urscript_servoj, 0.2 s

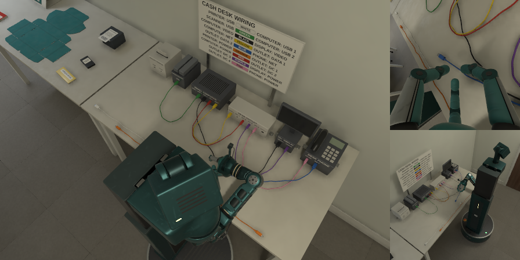R joints -83 7 112 88 -103 104, -89 334 90, -68 12 -72, 73 23 -65, 27, tips 0 -22 152, 19 11 152, -19 11 152. Torso joints 594. Base. Camera 221 -151 1292, -35 40 -85, 78 63 -3
servoj([-1.4464, 0.1281, 1.9490, 1.5348, -1.7911, 1.8094])
rq_move(208)
set_thumb([0.000, -0.022, 0.152])
set_index([0.019, 0.011, 0.152])
set_middle([-0.019, 0.011, 0.152])
set_torso([0.594])
set_base([0.000, 0.000, 0.0000])

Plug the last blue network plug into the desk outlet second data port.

servoj([-1.5149, 0.1620, 1.8630, 1.5884, -1.7915, 1.8967])
set_base([0.000, 0.000, 0.0007])
